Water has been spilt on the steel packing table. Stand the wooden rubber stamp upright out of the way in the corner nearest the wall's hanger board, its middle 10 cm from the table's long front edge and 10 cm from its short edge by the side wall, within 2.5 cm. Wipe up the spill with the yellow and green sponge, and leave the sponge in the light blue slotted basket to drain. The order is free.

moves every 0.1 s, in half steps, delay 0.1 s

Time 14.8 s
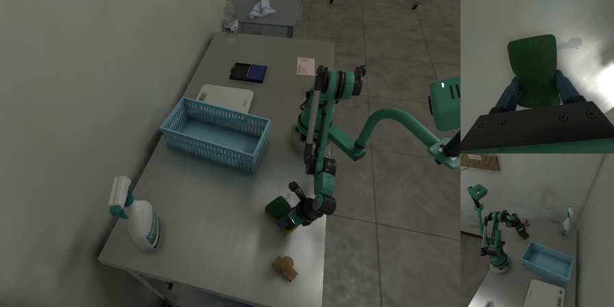C553 R530684338467591525575509565050

R552502550
R553502547
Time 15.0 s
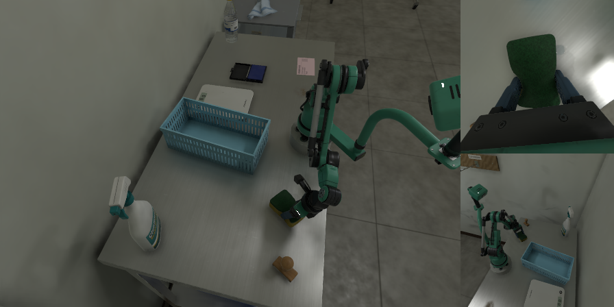C553 R535684343467591525575509565050

R549502545
R537500533
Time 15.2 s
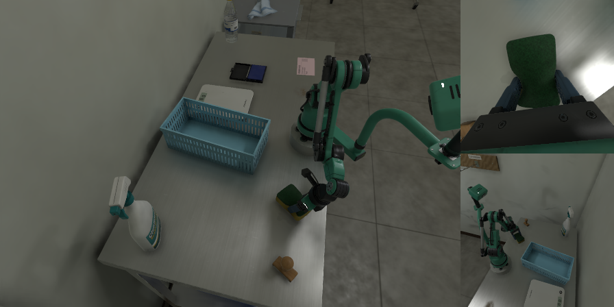C553 R540684348467591525575509565050

R524500523
R513502513
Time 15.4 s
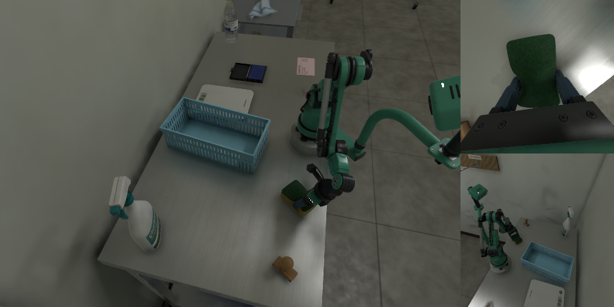C553 R542684350467591525575509565050

hold
hold
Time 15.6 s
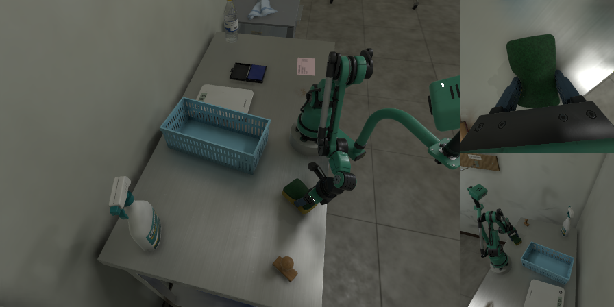C553 R543684351467591525575509565050

hold
R501486502
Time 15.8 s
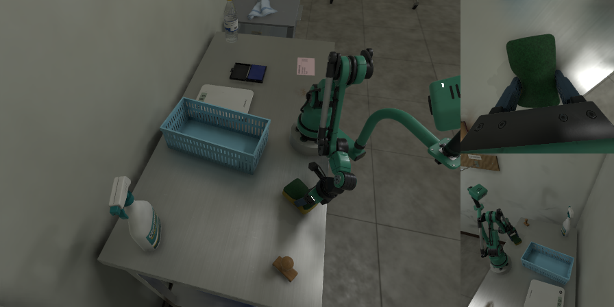C553 R543684351467591525575509565050

R498464504
R490434511502504499500
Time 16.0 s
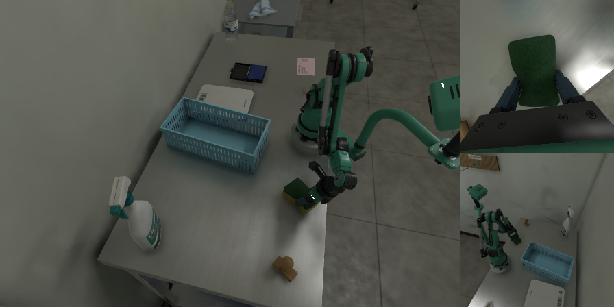C553 R543682351467591525575509565050

R481412519500508500500
R468406532499514498500
